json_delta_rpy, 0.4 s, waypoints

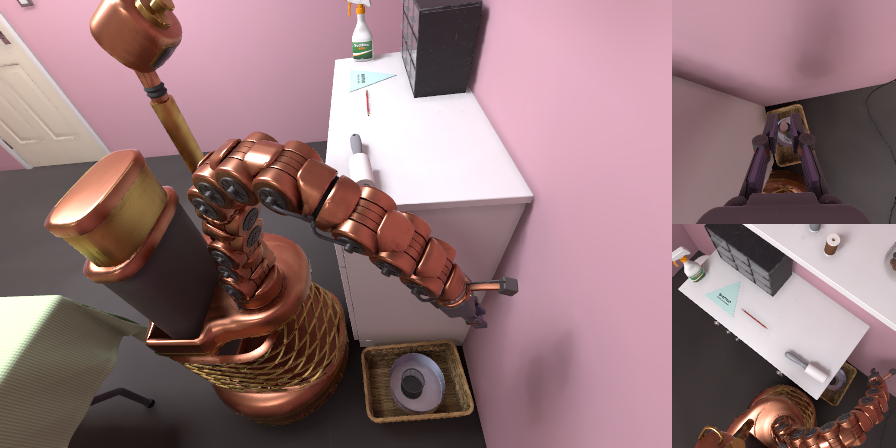R 615 -190 699, 53 0 -85, -14 -99 -9, 16. Camera 409 -482 1323, -12 67 -73, 99 3 -13

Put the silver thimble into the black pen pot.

{"arm": {"position": {"x": -0.3, "y": -38.7, "z": -143.2}, "rotation": {"roll": 2.9, "pitch": 7.6, "yaw": -2.4}, "grip": 0.09}}
